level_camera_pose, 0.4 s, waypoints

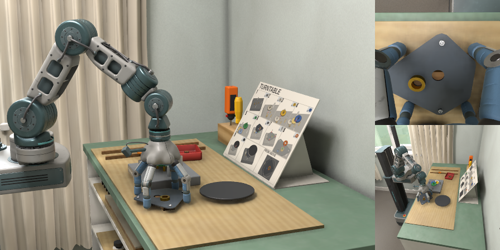R -85 548 1611, 0 100 0, 46 0 89, 141, tips 0 -80 158, 79 0 158, 0 80 158, -79 0 158. Base. Camera 578, 0 21 98, 100 2 0
R479637653500600500546500589141t500500500i500500500m500500500r500500500 B500500500

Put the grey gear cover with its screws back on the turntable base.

R479637653500600500546500589130t500509500i493500500m500493499r508500500
